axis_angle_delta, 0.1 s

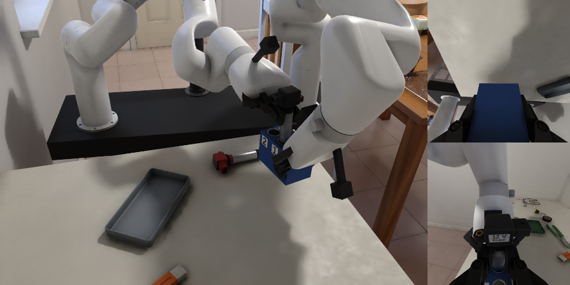R 524 114 211, 94 29 -17, 30 -95 1, 21. L 569 138 120, -47 -17 -87, 33 -95 1, 60. Camera 1133 -90 575, -82 10 -57, 12 99 -1

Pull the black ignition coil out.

right position: 0.0 0.0 4.0; rotation: 0.83 -0.53 0.14 1.1; gripper: 0.0
left position: -0.2 0.2 -1.0; rotation: 0.65 0.68 0.35 0.8; gripper: 5.0
